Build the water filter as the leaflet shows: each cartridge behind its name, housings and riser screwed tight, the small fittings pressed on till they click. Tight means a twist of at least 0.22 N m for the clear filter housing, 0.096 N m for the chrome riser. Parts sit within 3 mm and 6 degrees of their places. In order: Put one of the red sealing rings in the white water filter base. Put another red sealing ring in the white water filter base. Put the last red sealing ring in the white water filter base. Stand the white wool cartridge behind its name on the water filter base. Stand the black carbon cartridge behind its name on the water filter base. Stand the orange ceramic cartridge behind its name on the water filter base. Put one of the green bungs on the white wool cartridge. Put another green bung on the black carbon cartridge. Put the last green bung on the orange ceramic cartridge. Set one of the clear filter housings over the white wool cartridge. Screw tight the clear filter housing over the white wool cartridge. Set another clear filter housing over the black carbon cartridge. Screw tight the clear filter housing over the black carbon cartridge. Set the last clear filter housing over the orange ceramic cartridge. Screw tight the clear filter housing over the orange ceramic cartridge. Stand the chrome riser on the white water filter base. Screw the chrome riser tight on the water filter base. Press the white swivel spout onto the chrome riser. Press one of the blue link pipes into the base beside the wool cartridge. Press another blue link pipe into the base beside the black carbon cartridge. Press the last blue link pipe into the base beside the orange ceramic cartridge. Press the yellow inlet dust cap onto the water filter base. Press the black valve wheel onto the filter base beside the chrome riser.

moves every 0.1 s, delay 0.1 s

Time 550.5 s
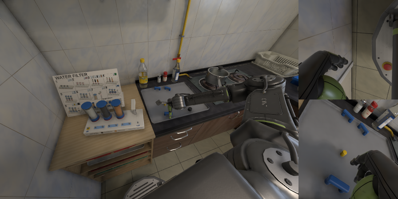C545 R536639361500600500508500600072t515488623i515606624m506544576r490540566l479539560e599557316 L438738205553561441570429489096t515512623i521394624m504394625r487393622l472396602e404620222 E475545

Rt500517502i500489502m500500499
Rt500514501i500487501
Rt500510500i500489500
Rt500510500i500490500
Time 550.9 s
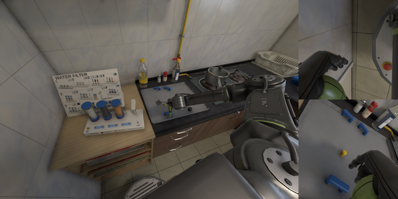C545 R536639361500600500508500600050t515504625i515593626m506544574r490540566l479539560e599557316 L438738205553561441570429489096t515512623i521394624m504394625r487393622l472396602e404620222 E475545

Rt500512500i500490500
Rt500510500i500490500
Rt500498500i500497500
Rt501509498i501489498m500500499r500500499l500500499
